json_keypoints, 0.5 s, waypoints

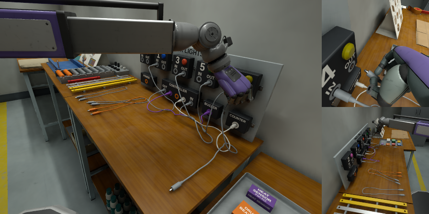R 752 -439 175, 45 11 -88, -3 -99 -14, 0, tips 19 36 106, 19 55 102, 7 32 70, -8 29 64, -18 31 57. Base. Camera 232 -633 390, 61 65 -46, 75 -66 6
{"arm": {"points": [697.8, -452.1, 280.9, 752.6, -429.2, 176.1, 752.0, -449.0, 173.3], "thumb": [18.9, 36.4, 106.4], "index": [19.5, 55.5, 102.2], "middle": [6.7, 32.3, 70.0], "ring": [-8.2, 29.2, 64.3], "little": [-17.6, 30.8, 56.8]}, "base": [0.0, 0.0, 0.000]}

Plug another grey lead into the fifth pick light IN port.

{"arm": {"points": [701.7, -452.4, 279.4, 757.3, -429.5, 175.1, 756.6, -449.3, 172.2], "thumb": [18.9, 49.5, 94.3], "index": [21.5, 46.1, 96.8], "middle": [6.8, 32.7, 69.4], "ring": [-8.2, 28.7, 61.8], "little": [-16.6, 30.8, 55.4]}}
